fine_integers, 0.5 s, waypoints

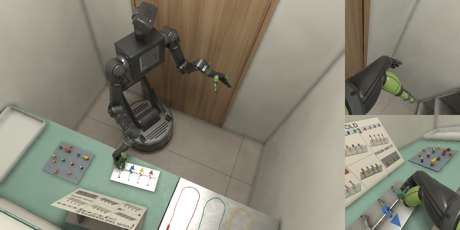R 456 -542 56, 63 -40 -66, -54 -84 0, 3, tips 15 34 124, 16 58 125, 7 45 62, -10 43 56, -22 42 51. L 522 279 183, 82 -30 -49, -29 -95 9, 96, tips 15 12 123, 21 -106 124, 4 -106 125, -13 -107 122, -28 -104 102. Base. Camera 1002 -687 1542, -35 36 -86, 68 73 3
45622,-54163,5580,25677,-7461,11527,256,1485,3383,12406,1585,5786,12497,651,4493,6237,-1020,4262,5627,-2191,4167,5117,52234,27885,18306,25180,-3049,14374,9600,1501,1198,12309,2111,-10567,12423,399,-10620,12530,-1255,-10690,12154,-2815,-10438,10222,0,0,0

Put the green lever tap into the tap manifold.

45515,-54459,5917,27644,-2962,12521,0,1972,6716,10804,2244,2727,10898,647,4493,6224,-1063,4197,5613,-2150,4166,5103,52144,27864,18353,25180,-3046,14371,9600,1500,1195,12310,2112,-10563,12425,399,-10616,12531,-1257,-10692,12153,-2816,-10435,10223,-6,3,3
